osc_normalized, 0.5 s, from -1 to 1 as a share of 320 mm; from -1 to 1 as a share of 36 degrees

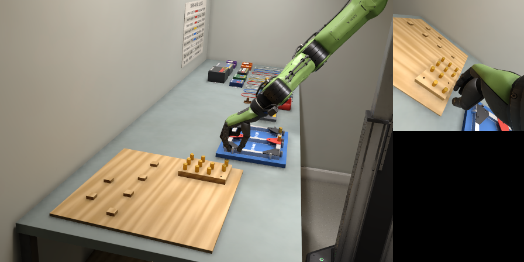R 411 -559 84, -1 -2 -100, 8 -100 1, 15, tips 15 31 124, 24 62 125, 6 62 125, -10 40 66. Base. Camera 1591 -343 592, -90 -26 -36, -31 95 7

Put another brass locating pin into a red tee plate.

[0.068, -0.034, -0.035, 0.025, -0.004, 0.096, 0.68, 0.000, 0.000, 0.000, 0.000, 0.000, 0.000, 0.000, 0.000, 0.000, 0.000, 0.000, 0.000, 0.000, 0.000, 0.000]
